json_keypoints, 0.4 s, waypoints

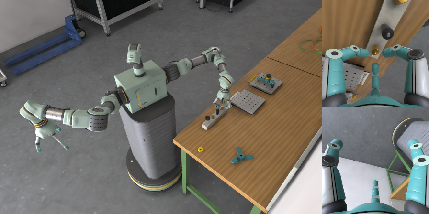R 164 -588 351, 0 0 -100, 0 100 0, 142, tips 0 -82 147, 71 41 147, -71 41 147. L 301 463 67, 0 0 -100, -43 -90 0, 33, tips 0 25 133, 21 -12 132, -21 -13 132. Base. Camera 1069 -431 1264, -62 32 -72, 54 84 -8
{"right": {"points": [164.6, -587.6, 470.7, 164.3, -668.6, 350.7, 164.3, -506.5, 350.7], "thumb": [0.0, -81.8, 146.7], "index": [70.7, 40.8, 146.7], "middle": [-70.7, 40.8, 146.7]}, "left": {"points": [301.2, 463.0, 187.3, 289.5, 439.4, 67.3, 312.3, 487.1, 67.3], "thumb": [0.0, 24.9, 132.7], "index": [20.8, -12.5, 132.4], "middle": [-20.7, -12.5, 132.5]}, "base": [0.0, 0.0, 0.000]}

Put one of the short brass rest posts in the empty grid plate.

{"right": {"points": [164.8, -587.7, 470.7, 164.5, -668.5, 350.6, 164.5, -506.4, 350.9]}, "left": {"points": [301.9, 463.5, 156.1, 290.1, 439.6, 36.1, 313.1, 487.9, 36.1], "thumb": [0.0, 25.4, 132.3], "index": [21.0, -12.7, 132.5], "middle": [-20.9, -12.7, 132.6]}, "base": [0.0, 0.1, 0.000]}
